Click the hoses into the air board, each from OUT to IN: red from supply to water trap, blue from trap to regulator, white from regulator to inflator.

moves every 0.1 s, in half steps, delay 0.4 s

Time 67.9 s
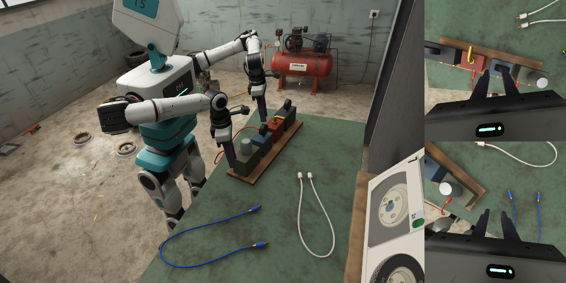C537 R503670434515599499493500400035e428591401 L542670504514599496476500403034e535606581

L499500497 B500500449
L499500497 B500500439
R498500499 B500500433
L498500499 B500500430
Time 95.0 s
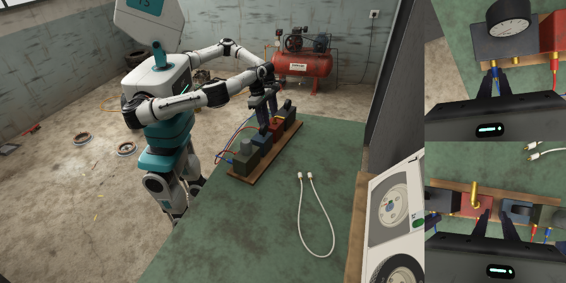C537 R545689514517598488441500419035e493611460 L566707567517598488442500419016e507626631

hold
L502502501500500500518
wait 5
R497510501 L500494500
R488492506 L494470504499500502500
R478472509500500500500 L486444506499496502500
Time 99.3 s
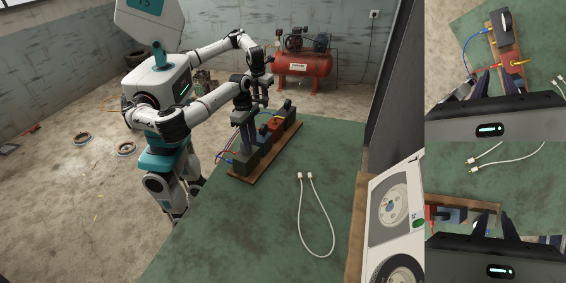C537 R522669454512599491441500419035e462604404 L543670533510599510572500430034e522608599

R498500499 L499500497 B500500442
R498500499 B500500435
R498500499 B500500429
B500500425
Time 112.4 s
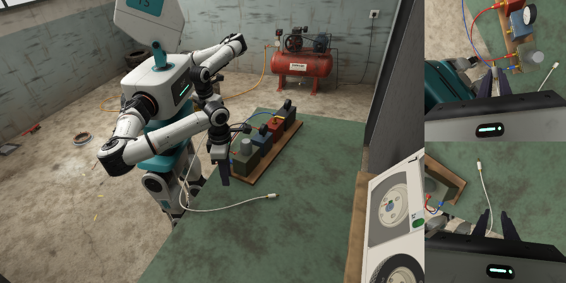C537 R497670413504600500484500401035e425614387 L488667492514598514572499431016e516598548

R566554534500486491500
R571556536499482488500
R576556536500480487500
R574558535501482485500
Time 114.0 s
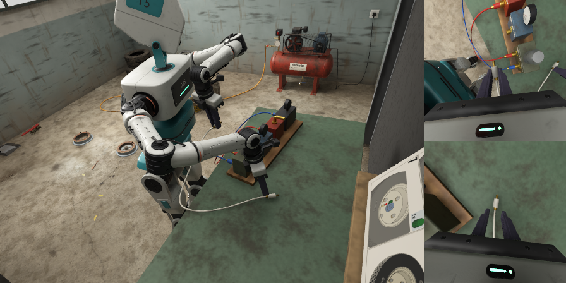C537 R532703429520598502510500400035e451623395 L488667492514598514572499431016e516599548

R525544503
R513536502
R504528500
R502516501
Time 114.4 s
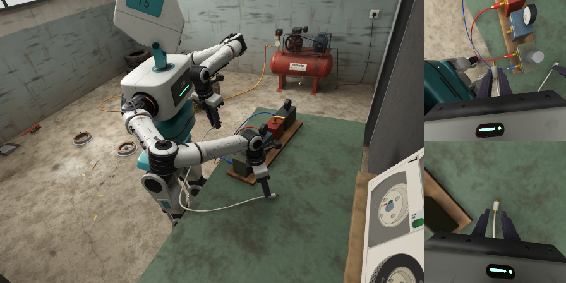C537 R536708429520598502510500400035e456627397 L488667492514598514572499431016e516599548

hold
hold
hold
R500504500500500500466
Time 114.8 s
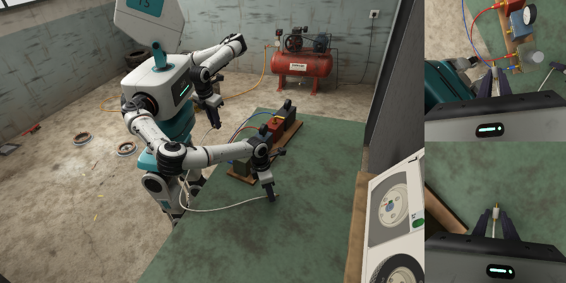C537 R538716430521598502510500400035e458629399 L488667492514598514572499431016e516599548

hold
hold
hold
hold
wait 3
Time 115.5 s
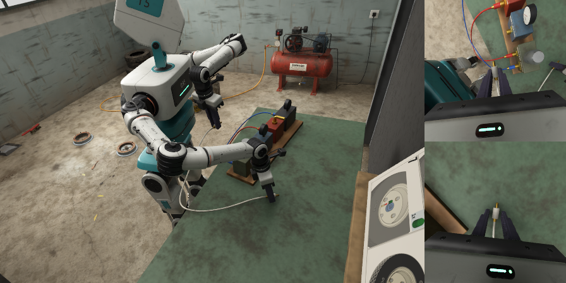C537 R538716430521598502510500400025e458629399 L488667492514598514572499431016e516599548

R500490496 L508506511500504500500
R499466497 L522516533500512500500
R498438508501502498500 L538524556502520501500
R494422517500506500500 L546530571502528501500
R493420523499510502500 L548532576500534500500
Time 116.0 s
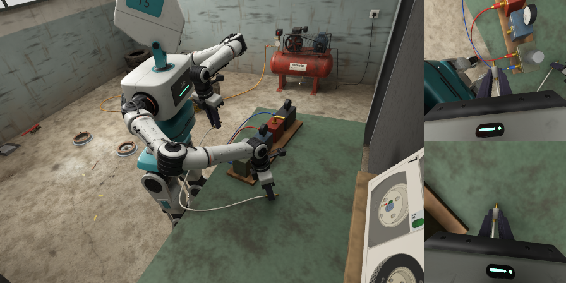C537 R538716430521598502510500400017e458629399 L488667493514598514572499431016e517599549

R493420532500514500500 L549532574500536500500
R491424542500516500500 L545530568502536501500
R488426548501518503500 L542528565503536499500
R487430551501520503500e520458518 L541528562501536498500e501520587
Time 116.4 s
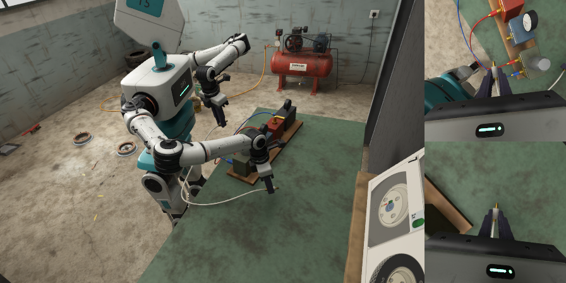C537 R537702432522598501507499400017e457623398 L497673505516598511559500419016e524604566

R487432556500522500500 L540528559501536498500e495518589
R487436560500522500500 L539528558500536500500e487522591
R485442564500524500500 L539526558500536500500
R483450567500524500500 L540524559503536499500
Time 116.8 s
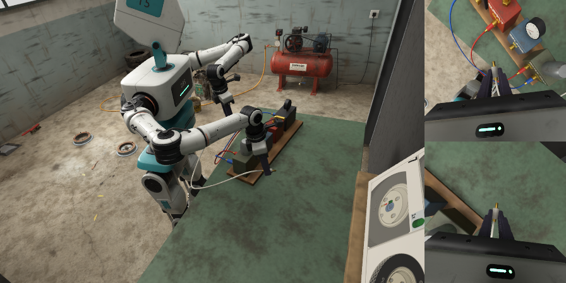C537 R535685441521598498493500400017e459615400 L506679520519598507534500406016e526610586

R482458575501522503500 L539526558503536499500
R482474580501522503500 L538526560500536500500
R481490582500522500500 L539528561500536500500
R480506584500522500500 L541528562501536498500
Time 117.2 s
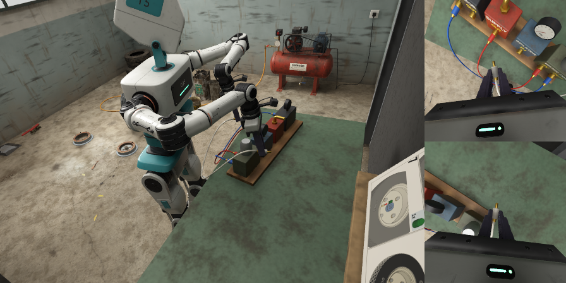C537 R532672455521598494476500403017e465607407 L515685533520598501507499400016e522615607

R481522582502522501500 L543530563501536498500
R483536576502520501500 L547532565500536500500
R486542571500516500500e536504555 L553536565500536500500
R494546559500514500500e531508550 L557540556501534498500
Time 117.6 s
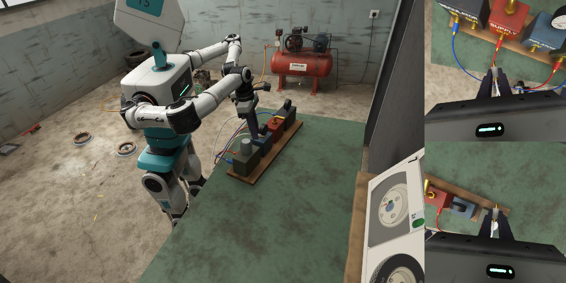C537 R528667472520598491460499408017e474602418 L524692546520598496479500402016e511621627

R502546543501512498500 L559540539501528498500
R508542524503506499500 L554536517501520498500
R515534505502502501500 L542528496501510498500
R515522496 L527516486
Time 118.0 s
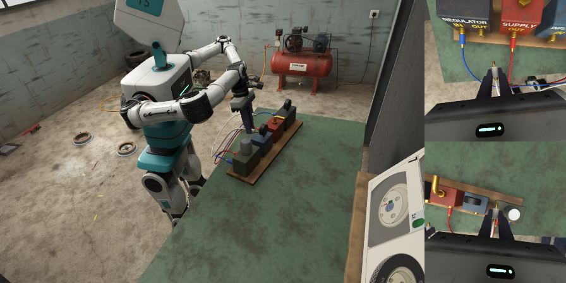C537 R524675489518598488447499415017e482603430 L535699560518598490454499411016e499625639

R507510495 L512506493
hold
hold
L498500499
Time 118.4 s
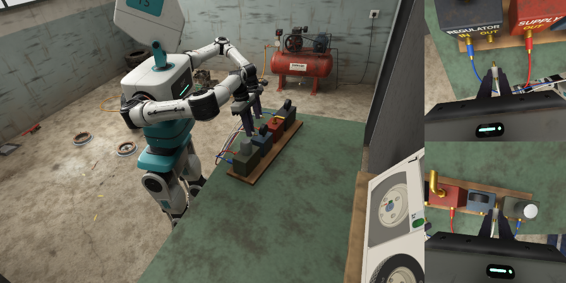C537 R527683493517598488443500418017e485607433 L545707563517598488443500418016e502626637

R500500500
R503508499500502500500 L511500492500504500500
R506518496500504500500 L527498482501506503500e526492479
R509522495500504500500 L533498478501504503500
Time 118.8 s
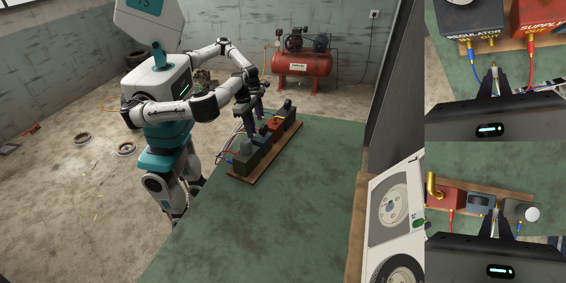C537 R527684492517598488443500418017e484608433 L546707563517598488444500417016e502626637

R505522498 L529500481502502501500
R500520500500502500500 L522500486
R500516500 L517498488
R500516500 L514500489
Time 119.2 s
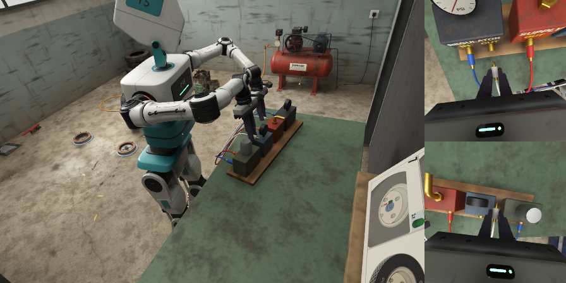C537 R528687492517598487441500419017e485609433 L551707559516598488441500419016e506626633

R500522500 L513502491498500499500
L510500494
L507500495498502499500
hold
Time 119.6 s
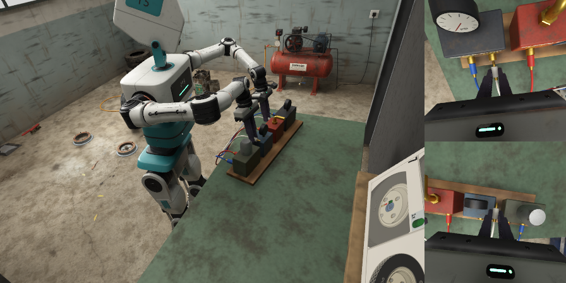C537 R528689492518598487441500419017e485610433 L554707557516598489441500419016e509626629

hold
R499526502 L508500493
R496526503 L511500490
R494528504 L518500486
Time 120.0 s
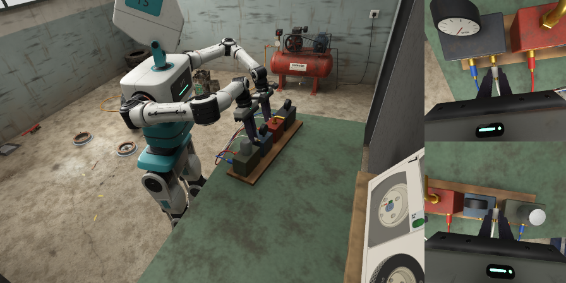C537 R528689492518598487441500419017e485610433 L555707557516598489441500419016e510626629

R493530505 L521500484497500496500
R492530507 L519500484
L521500484495502496500
hold
hold
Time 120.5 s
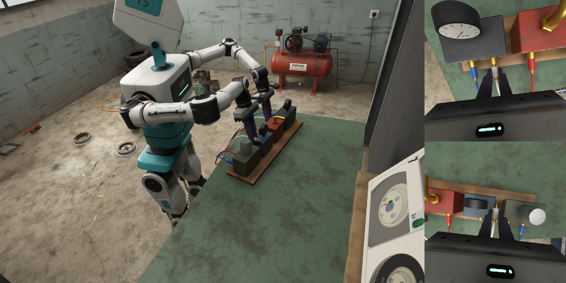C537 R528689492519597487440501420017e485610433 L556707556515598489441500419016e511626627

hold
R494528504 L508500493498500499500
R497526501 L502500496499500502500
R500520500 L498500499
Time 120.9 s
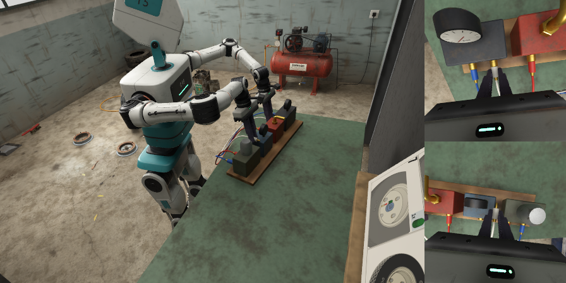C537 R528689492519597487440501420017e485610434 L557707555516598489441501420016e511626627

R501514498 L496500500
L495500502
hold
hold
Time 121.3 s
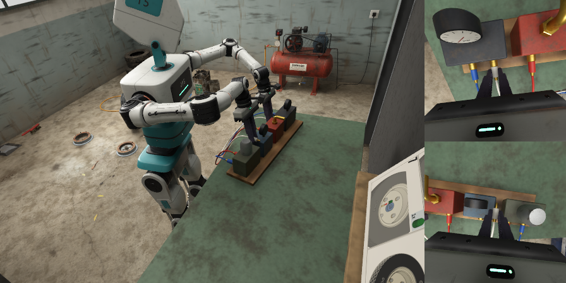C537 R528689492518598488441501420017e485610433 L557707555516598489441500419016e511626627

L500500500500500500500
hold
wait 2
L502500501
hold
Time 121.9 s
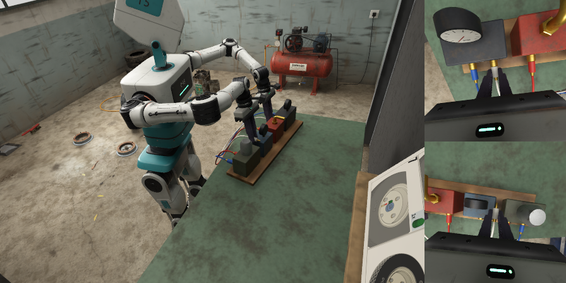C537 R528689492517598488441500419017e485610433 L557707555516598488441500419016e511626627

hold
hold
L500502500500500500518
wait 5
R496508503 L502496501
R482490514 L496476503
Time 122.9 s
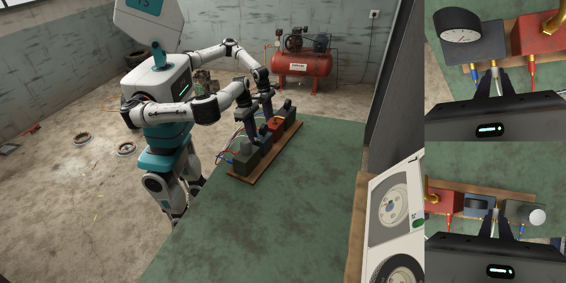C537 R528689492517598488441500419017e485610433 L557707555516598488441500419034e511626627

R463474531500500500500 L491454505
R452478550 L486436506497500496500
R446502565 L488428503496500494500
R453530571 L496424489493500492500
R460548570 L505428471490500489500
